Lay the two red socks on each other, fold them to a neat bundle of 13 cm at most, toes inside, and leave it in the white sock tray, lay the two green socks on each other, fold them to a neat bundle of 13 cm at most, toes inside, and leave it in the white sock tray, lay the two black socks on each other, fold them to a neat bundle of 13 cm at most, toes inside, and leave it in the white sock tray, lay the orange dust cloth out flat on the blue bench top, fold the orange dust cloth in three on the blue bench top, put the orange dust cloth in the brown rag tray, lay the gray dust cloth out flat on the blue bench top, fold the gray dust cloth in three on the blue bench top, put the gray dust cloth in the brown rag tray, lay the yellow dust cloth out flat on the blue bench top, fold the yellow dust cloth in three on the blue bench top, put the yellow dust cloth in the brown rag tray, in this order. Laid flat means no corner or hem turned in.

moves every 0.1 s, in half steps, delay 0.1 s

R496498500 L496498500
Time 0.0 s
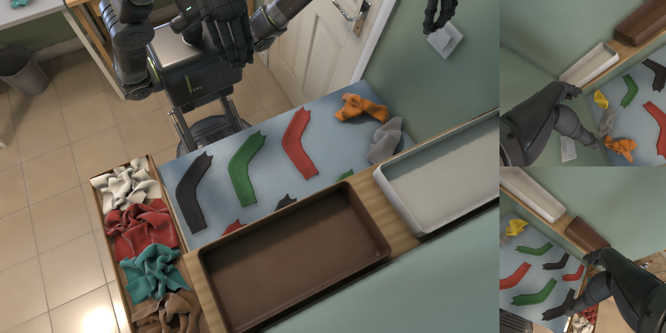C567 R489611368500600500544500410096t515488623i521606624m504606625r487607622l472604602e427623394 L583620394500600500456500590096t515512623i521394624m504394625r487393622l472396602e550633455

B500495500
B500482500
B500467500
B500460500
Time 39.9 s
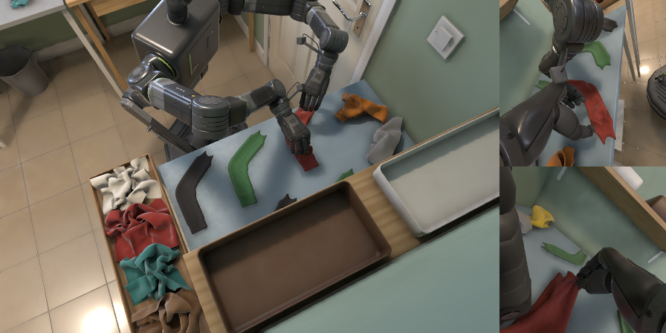C567 R540740372524589461548454425000t515540626i519553626m504550627r487547622l472549609e468669360 L546737420500600500545500589048t515485625i521421626m504422625r487422622l472421609e545713511

R504498500527500515500 L490538499t500497499i500502500m500501500r500505500l500504500
R502498502525500515500 L490536499t501488497i500507498m500503499r500504500l500503500
R502500502521500514500 L492532499t500497500i500503500m500503500
R502500500519500512500 L494530499t500493498i500505499m500503499
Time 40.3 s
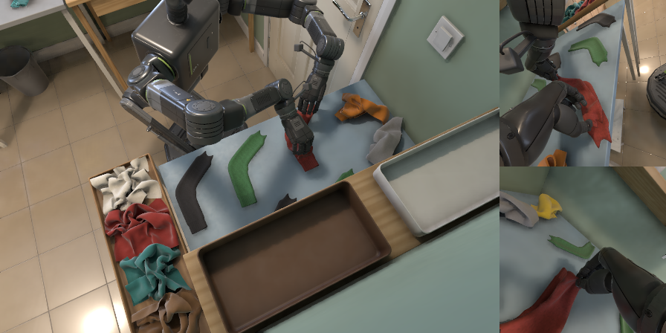C567 R540740372513597479551476418000t515540626i519553626m504550627r487547622l472549609e464670356 L544745420500600500545500589025t515472623i521433625m504431625r487433622l472431609e544718513

R500500502517500510500 L496528498t501486496i500508498m500505499
R500498502515500508500 L496524498t500499500i500501500m500501500
R500498502512500505500 L496520498t500495499i500503500m500502500
R498498500510500505500 L496516498t499509503i500496502m500499501
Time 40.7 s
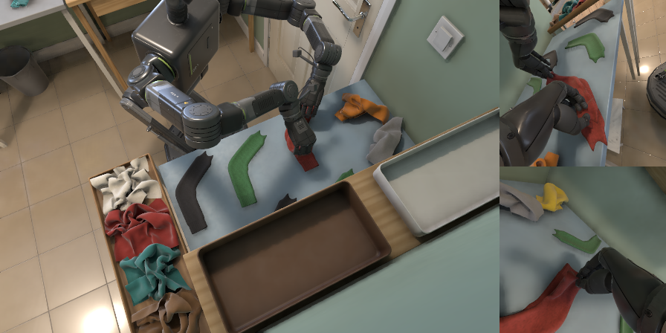C567 R541741373507599489553487416000t515540626i519553626m504550627r487547622l472549609e463670355 L544750419500600500545500589010t516462621i521439624m504435624r487434622l472432609e544720513

R498498502 L498512498
R498498502504500502500 L498506498
L498502500
L498500500
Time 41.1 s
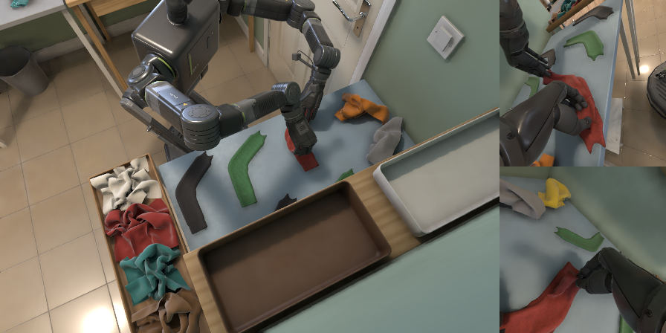C567 R541741373504600494553493416000t515540626i519553626m504550627r487547622l472549609e463671354 L544753419500600500545500589021t515471624i521435626m504435625r487434622l472432609e543721513

R498498500 Lt500501500
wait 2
Lt500495500i500506500m500505500r500506500l501505500
hold
Li500506500m500505500r500506500l500505500
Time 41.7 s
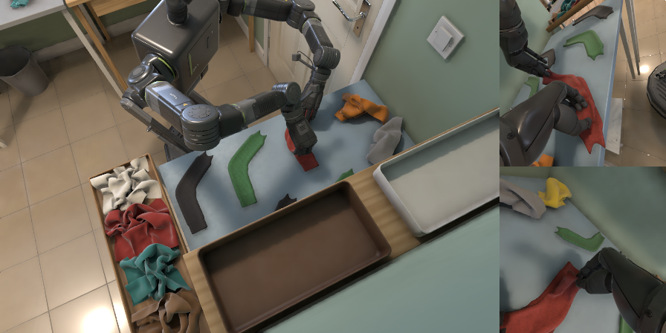C567 R541741373504600494553493415000t515540626i519553626m504550627r487547622l472549609e463671354 L544754419500600500545500589017t515470624i521438626m504437625r487437622l472434609e543721513

Lt500496500i500506500m500505500r500506500l500505500
Lt500496500i500506500m500505500r500506500l500505500
Lt500496500i500507500m500505500r500506499l500505500
Lt500496500i500507499m500505500r500506499l500505500
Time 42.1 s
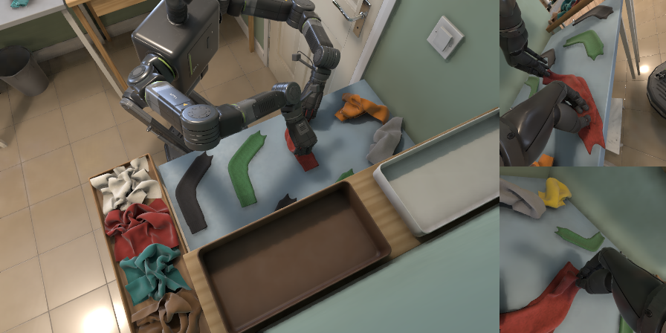C567 R541741373504600494553493415000t515540626i519553626m504550627r487547622l472549609e463671354 L544754419500600500545500589007t515465624i521444626m504442625r487444622l472440609e543721513

Lt500496500i500507498m500505500r500506500l500505500
Lt500495500m500505500l500505500
Lt500494500m500506500r501504500l500505500
Lt500492500i500504499m500506500l500505500
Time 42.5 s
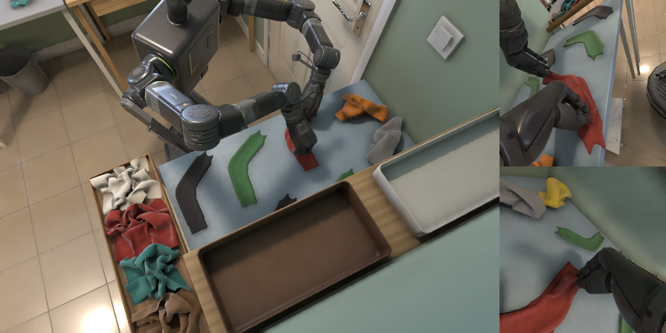C567 R541741373504600494553493415000t515540626i519553626m504550627r487547622l472549609e463671354 L544754419500600500545500589000t515463625i521449626m504448626r487450622l472446609e543721513

Lt501491499
Lt501493498i500501500m500502499r500501500
Lt502481494i499508497m501506497
Lt503471489i498514494m501509495
